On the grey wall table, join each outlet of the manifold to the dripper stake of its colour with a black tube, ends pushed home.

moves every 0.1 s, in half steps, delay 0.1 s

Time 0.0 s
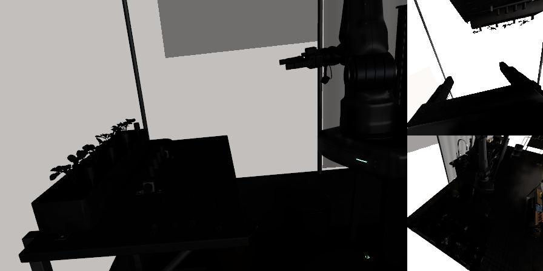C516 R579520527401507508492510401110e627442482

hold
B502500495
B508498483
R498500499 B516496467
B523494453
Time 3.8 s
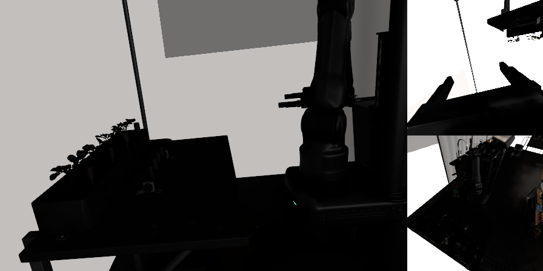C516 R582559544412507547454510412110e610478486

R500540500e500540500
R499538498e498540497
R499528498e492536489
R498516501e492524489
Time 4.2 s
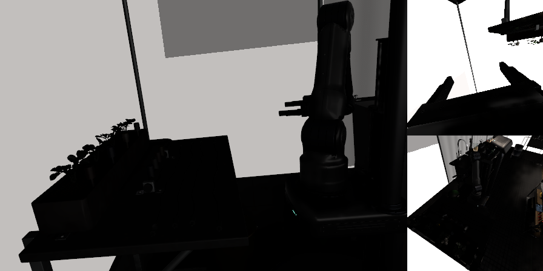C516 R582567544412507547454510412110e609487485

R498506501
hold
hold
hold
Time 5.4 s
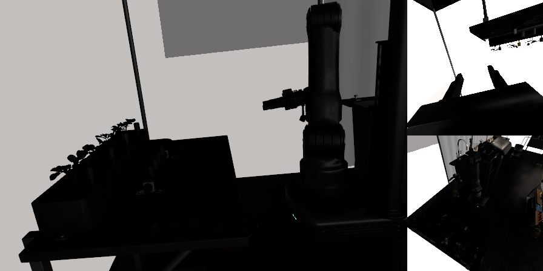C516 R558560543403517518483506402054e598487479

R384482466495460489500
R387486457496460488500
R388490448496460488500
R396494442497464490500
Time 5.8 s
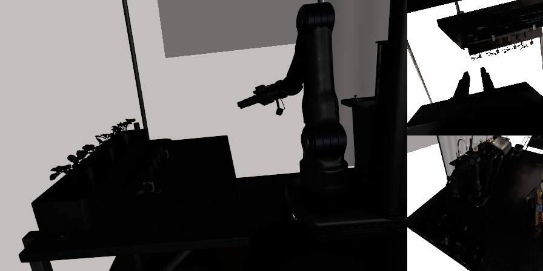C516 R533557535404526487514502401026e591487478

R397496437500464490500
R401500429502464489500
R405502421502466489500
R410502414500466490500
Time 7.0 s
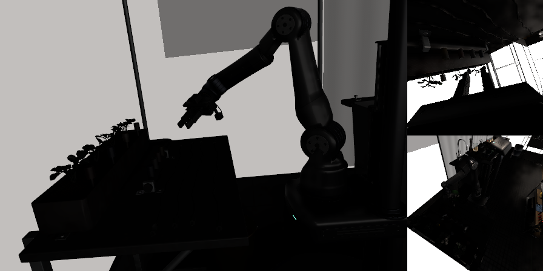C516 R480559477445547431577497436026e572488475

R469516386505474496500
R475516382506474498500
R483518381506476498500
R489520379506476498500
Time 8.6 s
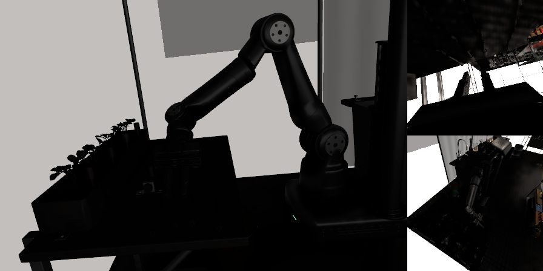C516 R480577390493559419600500491026e552494452

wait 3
R502498503
hold
hold
R501498502
hold
R500500500
R499512488500498500500
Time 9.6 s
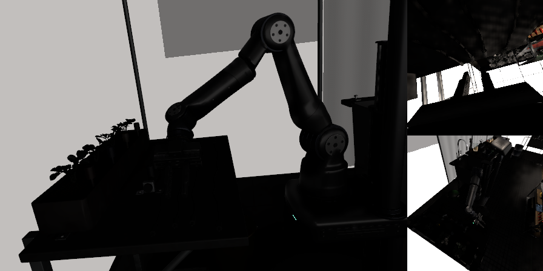C516 R480577391493558419600500491026e552494452

R498526477500496500500
R496534474500496500500
R496536478500496500500
R498532484
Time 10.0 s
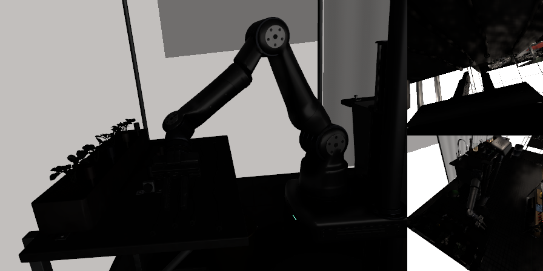C516 R479583386495559419600500494026e548496450

R500528490
R500522497
R500516500
R501508502
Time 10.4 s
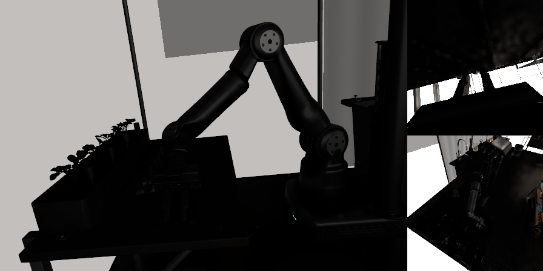C516 R478589384495559419600500495027e544499448

R501508502500498500500
hold
hold
R501508502503500500473
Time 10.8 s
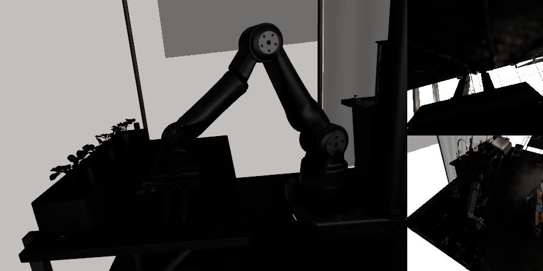C516 R478589384496558418600500495027e543500448

hold
hold
hold
hold
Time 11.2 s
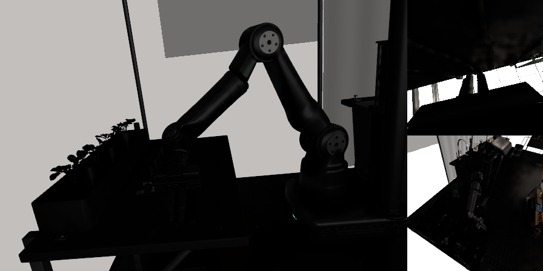C516 R479589384497558418600500496011e543500448

hold
R498504501
R498484501
R497458502502502503500
R494428505503500518500
R489414508506498532500
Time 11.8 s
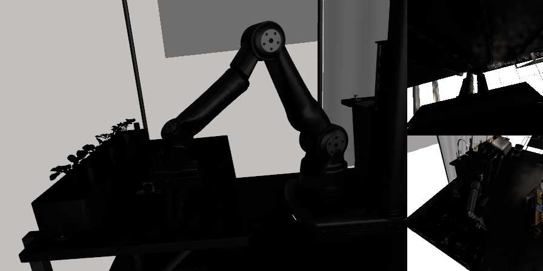C516 R478585384495559419600501495010e546498448

R481408511512496543500
R473410514519494550500
R469418518523494552500
R466428518527492550500
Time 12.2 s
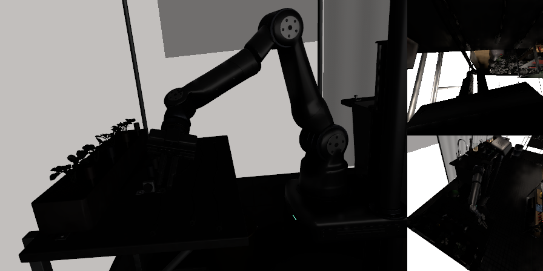C516 R474566386479562424595531500010e559491451

R464440519530492548500
R463448520533492545500
R461452521535490541500
R458458523538488539500
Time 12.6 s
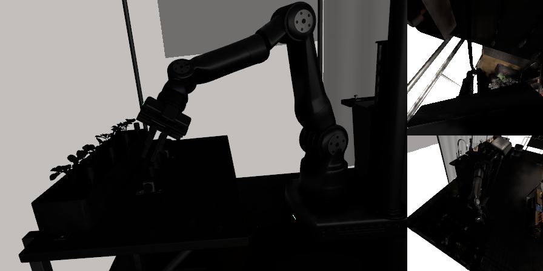C516 R466552390460567437577561516010e567489452

R458466523540488535500
R458470523544488533500
R456476525546486529500
R456480525548486525500
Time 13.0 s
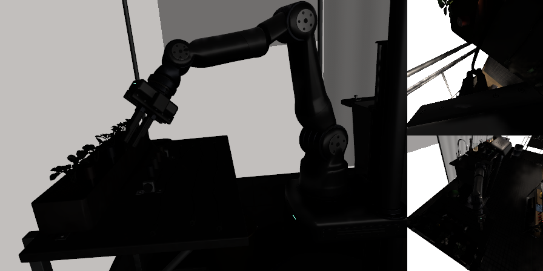C516 R456544395447571454556570544010e566489451

R453484524551484522500
R452488525552484517500
R453496524551482512500
R453500524553480508500
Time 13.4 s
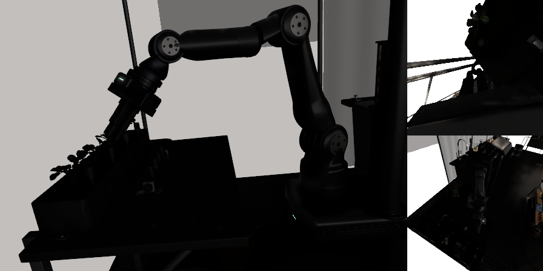C516 R446541399439575475538556574010e560491447

R453506524552480504500
R455512523549480499500
R460518519544480495500
R467522516538482494500
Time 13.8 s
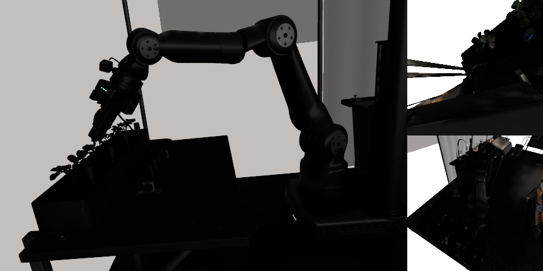C516 R436543404439579496523523594010e549497442

R478520511526488496500
R488518507516494495500
R495512504509496499500
R500506503
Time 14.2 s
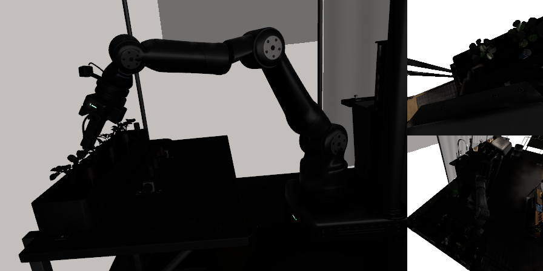C516 R430547407443582507514501599010e541503438

hold
hold
hold
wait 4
R500510503
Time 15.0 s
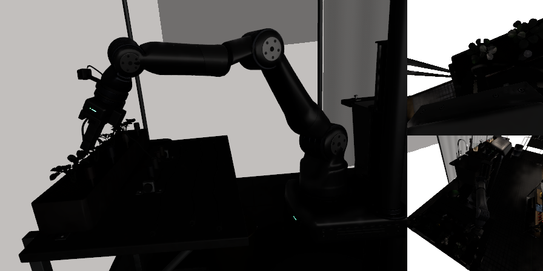C516 R429548407443581508513500599010e540504437

R498524504
R500526503
R501520502
R501514502
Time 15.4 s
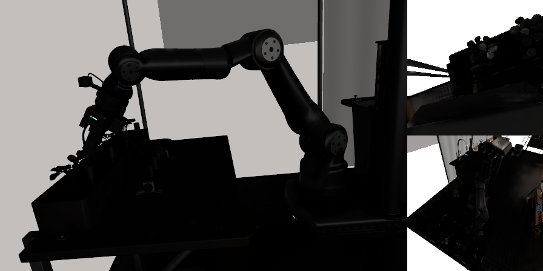C516 R429553407443582508513500599010e540504437

R501514502499500498500
R501518502
R502520503499500496500
R502516503
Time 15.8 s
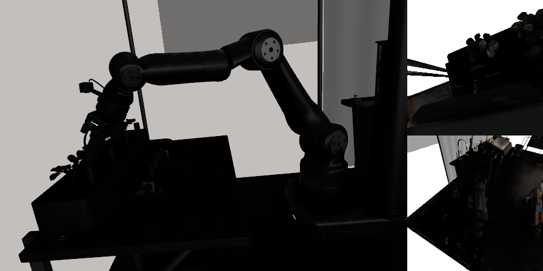C516 R429556407443582507513500599010e540504437

hold
R502514503
hold
R502516503
R501526502500500493500
R501536502500500490500
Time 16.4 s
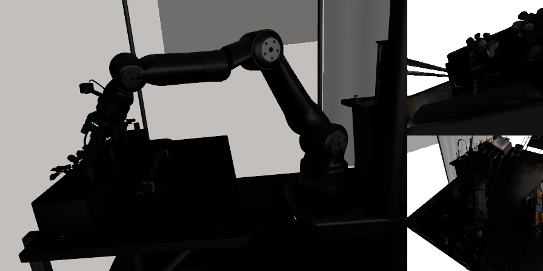C516 R429556407443582507513501599010e540504438

R502544503
R502546503
R502544503
R502544503502500489500
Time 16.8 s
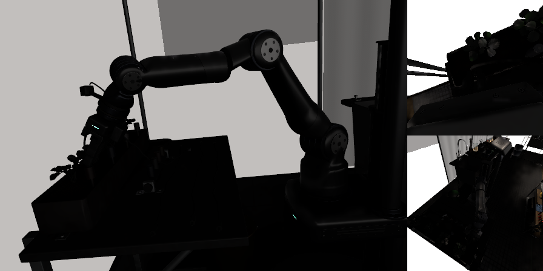C516 R429558407443582507513501599011e539504437

hold
R502540503
R502528503500502490500
R502512503501502494500
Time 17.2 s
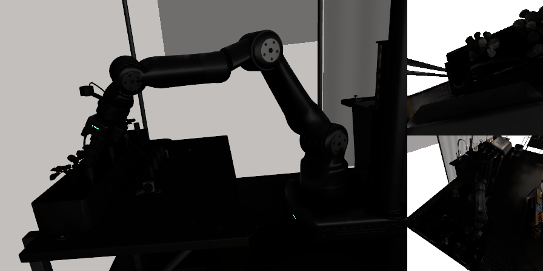C516 R429558407443582507513501599011e539505437

R502500503502500499500
R502492503501500502500
R504490502
hold
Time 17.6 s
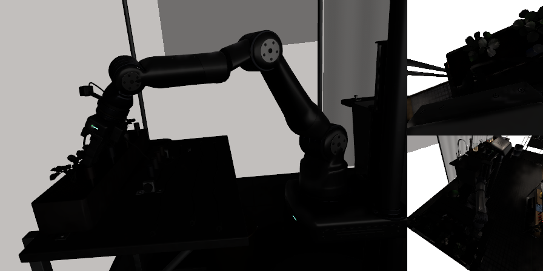C516 R429558407443582508513500599011e540505437

R504488502
hold
R502488503500500503516
hold
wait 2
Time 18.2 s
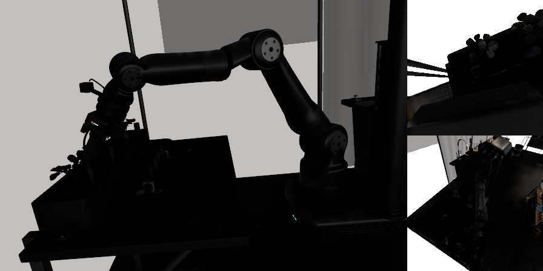C516 R429556407442581508514500599026e540504438

R506502501
R526492498
R548482497502500499500
R573472501509496499500
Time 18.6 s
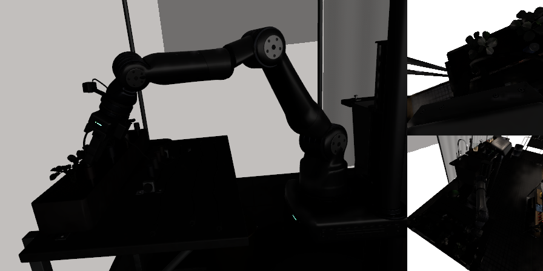C516 R432555406443581508513500599027e542503438

R591472510519492496500
R606472529529488492500
R608478553539484486500
R600486576546480481500
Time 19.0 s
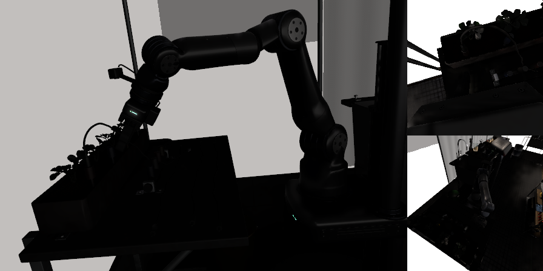C516 R452549410445582517506483598027e556494441

R586494591548478475500
R568500599545480470500
R556504603541480465500
R544510604539478459500
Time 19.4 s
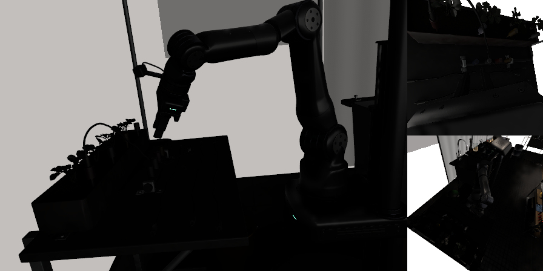C516 R469548429456582537484452586027e568489448

R537512604535478457500
R527516602530480456500
R523518602525480452500
R517522601519480449500
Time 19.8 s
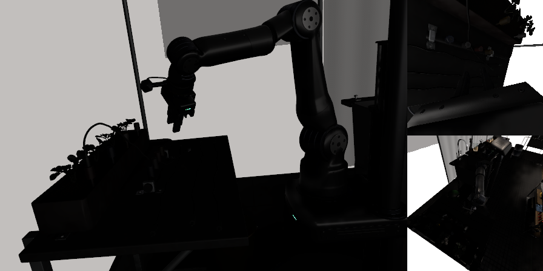C516 R477552451475582552454443568027e569488452

R514526604515478447500
R508530599509480449500
R502536600505480449500
R497546604499478448500
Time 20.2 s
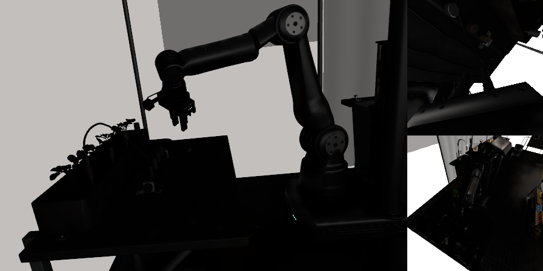C516 R479558474499582558424462553027e562490454

R491554603493480450500
R490558589491484457500
R491562579490486465500
R494558556493490480500
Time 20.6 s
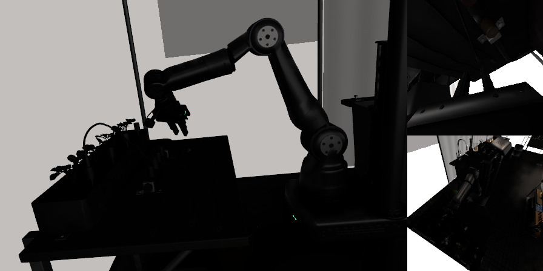C516 R477570495520581555410494542027e548496460

R500548534
R502526516500498500500
hold
hold
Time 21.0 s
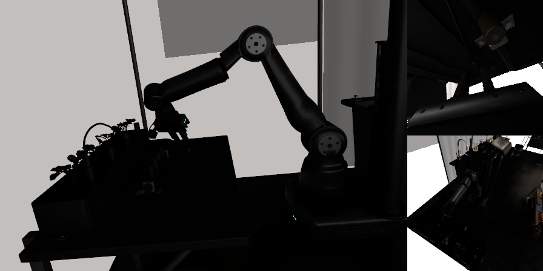C516 R477579501523581553408500539027e542499464

R502498499
hold
hold
hold
R502500499
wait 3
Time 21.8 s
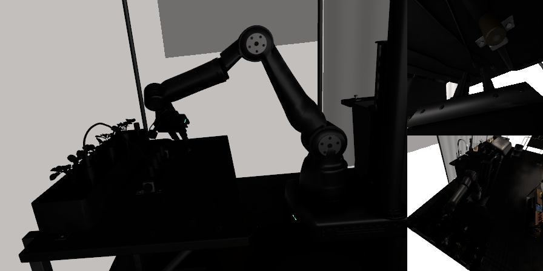C516 R477579501523581553408500539027e542499464

R507510512
R512522526500498500500
R514530529
R513534525500498500500
R510532517
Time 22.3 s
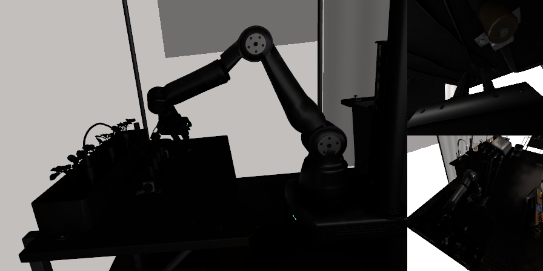C516 R478583505522581554408500539027e542499465

R505528511
R504522505
R502516503
hold
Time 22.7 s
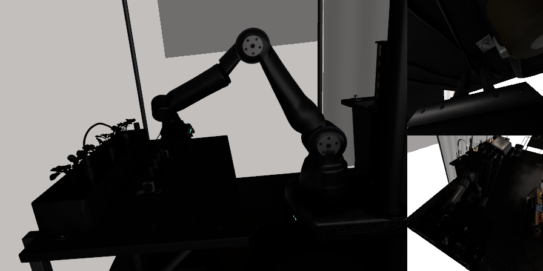C516 R480589508522581554408500538027e540500467

hold
R501506502500500500473
hold
hold
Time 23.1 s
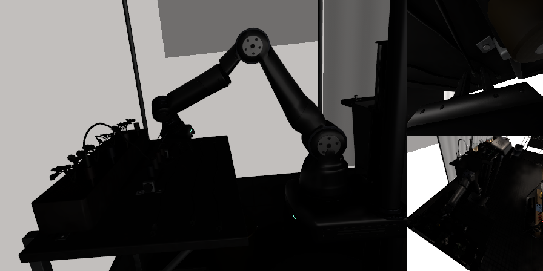C516 R480590508522581554408500538022e540500467

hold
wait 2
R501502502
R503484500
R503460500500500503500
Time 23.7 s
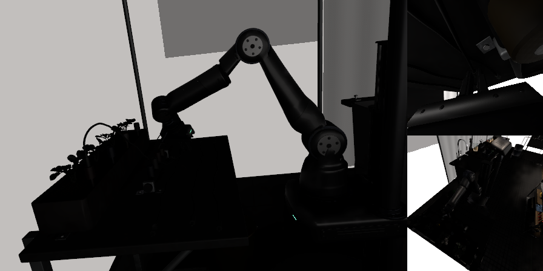C516 R480590508522581554407500538010e540500467

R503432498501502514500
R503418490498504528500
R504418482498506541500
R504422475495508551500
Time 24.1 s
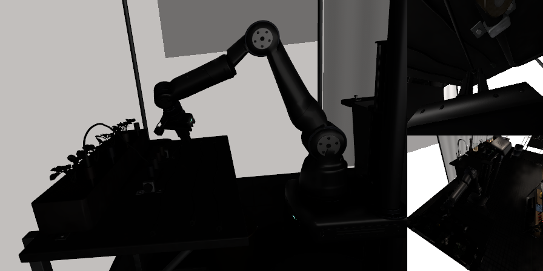C516 R480577507514583554409490539012e550495466

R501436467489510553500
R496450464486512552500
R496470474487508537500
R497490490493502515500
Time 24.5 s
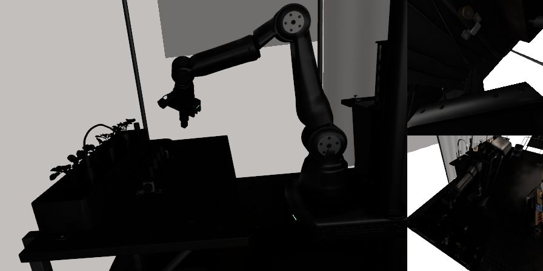C516 R480563500484586548422459548000e570488463

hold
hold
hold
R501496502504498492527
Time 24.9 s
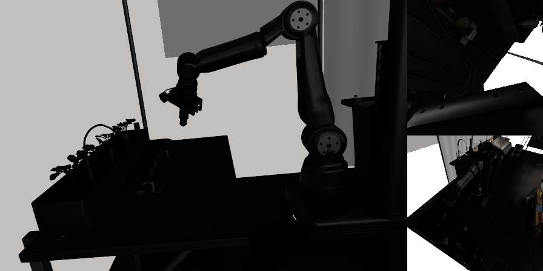C516 R479561499479586546425456550000e573487463

R501494504508498484500
R500504507511496477500
R501520509513496471500
R500534510512496462500
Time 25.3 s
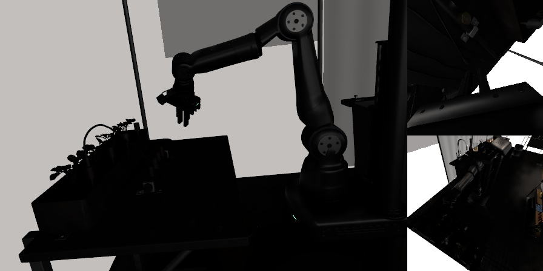C516 R479561499487586550420461546020e568488463

R497544510508494457500
R499550508503494460500
R502550506500496466500
R502542503497498472500
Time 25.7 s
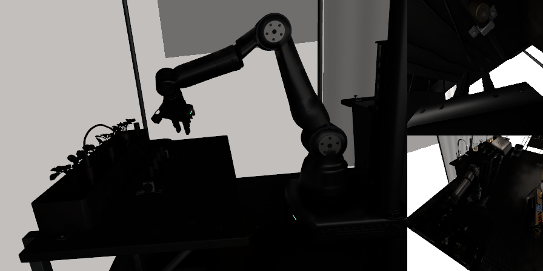C516 R479571501511583555410484541027e553493463

R501536502496500478500
R501520502497500490500
hold
hold
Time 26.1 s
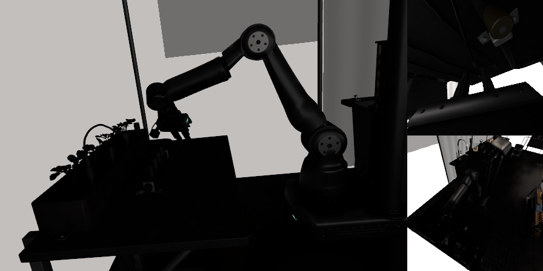C516 R479578502524581554408500540027e543498464

R503498500500500500500
R502500503
R507510512
R510522525
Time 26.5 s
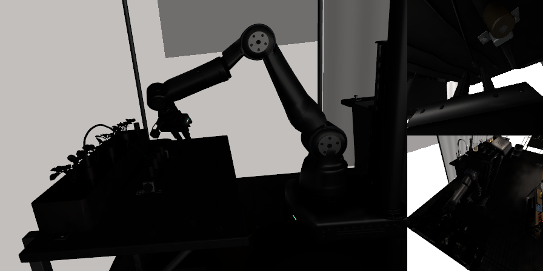C516 R479579502524581554408500540027e544498464

R513530528
R513532525
R510530517
R505528511
